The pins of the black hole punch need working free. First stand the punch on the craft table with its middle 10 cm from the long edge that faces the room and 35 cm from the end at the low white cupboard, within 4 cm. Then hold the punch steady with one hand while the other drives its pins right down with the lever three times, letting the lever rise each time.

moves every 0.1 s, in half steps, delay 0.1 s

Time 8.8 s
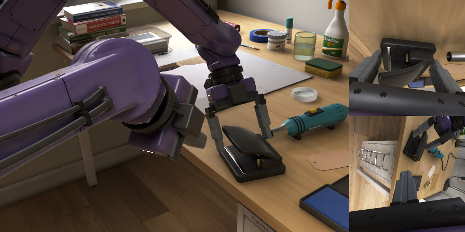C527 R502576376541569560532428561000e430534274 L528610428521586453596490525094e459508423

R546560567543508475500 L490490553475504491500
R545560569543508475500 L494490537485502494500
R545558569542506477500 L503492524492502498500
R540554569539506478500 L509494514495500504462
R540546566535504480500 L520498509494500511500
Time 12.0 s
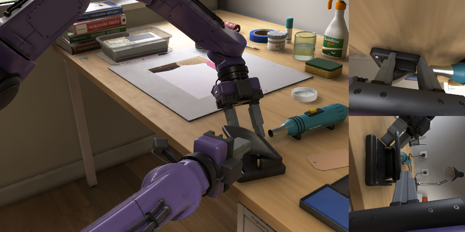C527 R524597407561514578508401511000e436580301 L532613435516577438597500525043e463520440

R490562497
R492562498 L506508501
R496552498
R498544499
hold
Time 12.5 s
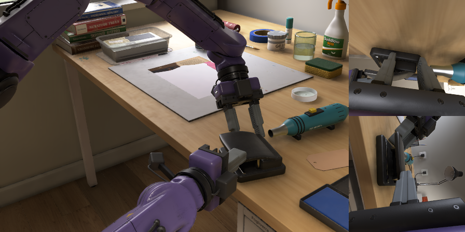C527 R523602406561510578506400508000e433587302 L532613435516577438597500525043e464521440

R500540500
hold
hold
R506516501 L504506500
R510492503 L502504501
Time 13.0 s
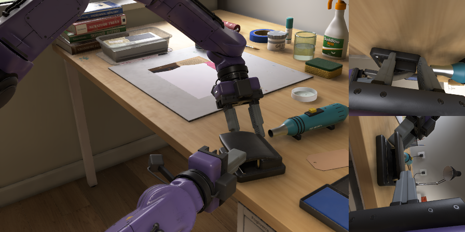C527 R523603406562508578505400507000e433588302 L532613435516576438597499525043e464521440

R514468503 L502502501
R514458503 L500500500
R510462503
R504472502
R500490500
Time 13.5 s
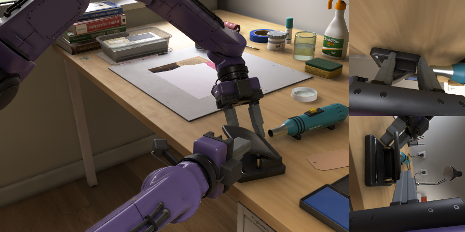C527 R525596407561513578508401510000e436580301 L532613435516576438597500525043e463520440

R498512499
R495540497 L502502501
R490558497 L502504501
R488566496 L504506502
R488572496 L504508500
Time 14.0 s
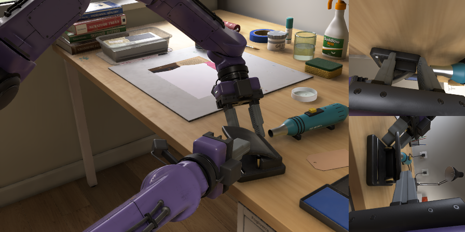C527 R524598407561513578508401510000e436581301 L532613435516576438597500525043e463520440

R495564497
L506508501
hold
hold
hold
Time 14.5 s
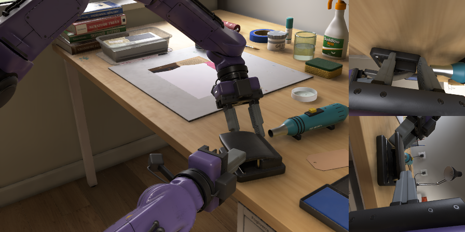C527 R522602406561509578506400507000e433587302 L532613435517576438597499525043e464521440

R506516501 L504506500
R511492501 L503504499
R514468503 L501502498
R514458503 L501500498
R511462501
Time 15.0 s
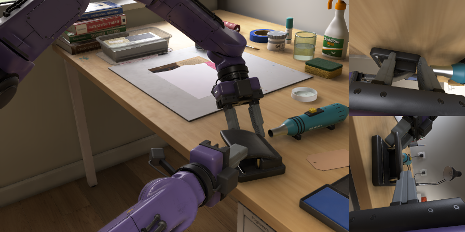C527 R523599406561510578507401508000e434584302 L532613435516577438597500525043e464521440

R504472500
R500490500
R498514499 L500500500
R496540498 L500502500
R492558498 L502504501
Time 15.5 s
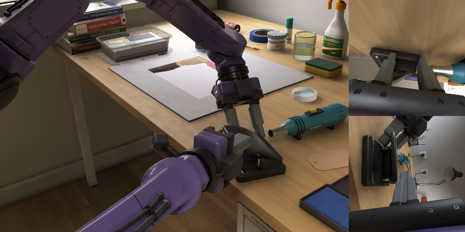C527 R525595407561514578509401511000e436578301 L532613435516577438597500525043e463520440

R488566496 L504506502
R488572496
R492564498 L504508500
hold
hold
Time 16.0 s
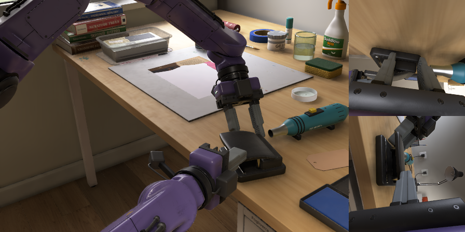C527 R523602406561511578507401508000e434586302 L532613435516577438597499525043e464521440

hold
hold
R506516501 L504506500
R511492501 L503504499e502496492
R514468503 L501502498
